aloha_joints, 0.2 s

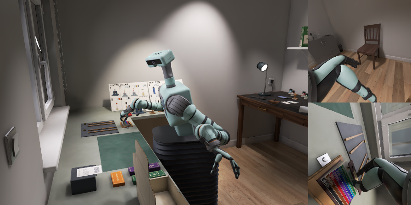R joints -2 51 6 136 45 -92 38, 416 -404 45, 14 -48 -87, 98 19 6, 5, tips 14 27 104, 14 52 105, 6 37 53. L joints -40 7 77 138 55 -118 147, -48 628 116, 23 52 -82, 91 -42 -2, 81, tips 13 10 103, 18 -89 104, 3 -90 105. Torso joints 170. Base. Camera 316 1463 649, -9 -97 -24, -100 9 -2
[-0.705, 0.122, 1.337, 2.409, 0.958, -2.056, 2.569, 1.00, 0.013, 0.010, 0.103, 0.018, -0.089, 0.104, 0.003, -0.090, 0.105, -0.042, 0.893, 0.110, 2.381, 0.777, -1.610, 0.655, 0.07, 0.014, 0.027, 0.104, 0.014, 0.052, 0.105, 0.006, 0.037, 0.053, 0.170, 0.000, 0.000, 0.000]

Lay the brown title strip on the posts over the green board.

[-0.704, 0.122, 1.336, 2.409, 0.958, -2.056, 2.569, 1.00, 0.013, 0.010, 0.103, 0.018, -0.089, 0.104, 0.003, -0.089, 0.105, -0.045, 0.927, 0.111, 2.375, 0.809, -1.586, 0.606, 0.00, 0.015, 0.039, 0.100, 0.015, 0.041, 0.101, 0.006, 0.037, 0.053, 0.170, 0.000, 0.000, 0.000]
